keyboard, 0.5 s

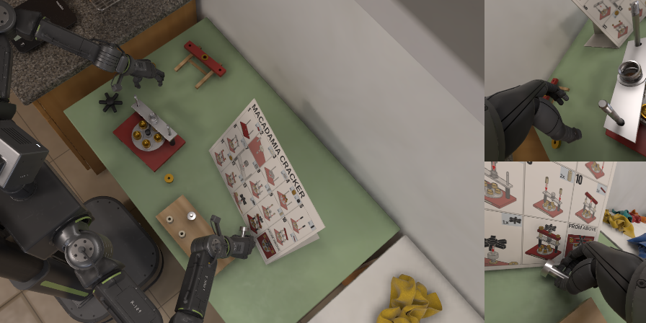R 69 1522 271, 5 94 34, 99 1 -16, 11, tips 13 26 105, 20 50 105, 5 49 105, -8 34 49, -18 34 44. L -238 1435 756, 0 100 0, -97 0 -24, 55, tips 12 -6 105, 20 -73 106, 5 -73 105, -8 -33 55, -18 -33 50. Base. Camera 1550, 4 94 33, 100 -4 0

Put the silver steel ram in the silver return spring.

R> a32 r20 w41 i2 q14 j10 x11 ring 0 2 -2 L> d10 r28 s13 k3 q2 l2
